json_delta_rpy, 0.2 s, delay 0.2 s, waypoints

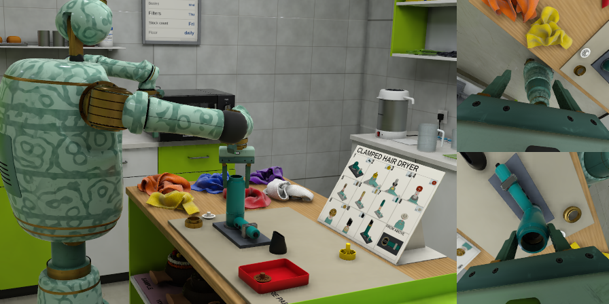R 517 -97 166, 0 -1 -100, -86 51 -1, 59. L 376 270 286, 0 0 -100, 26 -96 0, 86. Base. Camera -486 -1582 647, 54 82 -21, 84 -54 3

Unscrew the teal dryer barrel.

{"right": {"position": {"x": 0.2, "y": -0.2, "z": -0.2}, "rotation": {"roll": 0.0, "pitch": 0.1, "yaw": 6.7}, "grip": 0.41}, "left": {"position": {"x": -0.1, "y": -0.1, "z": -0.2}, "rotation": {"roll": -0.4, "pitch": -0.3, "yaw": -0.5}}, "base": {"forward": 0.2, "left": 0.0, "turn_left": 0.0}}
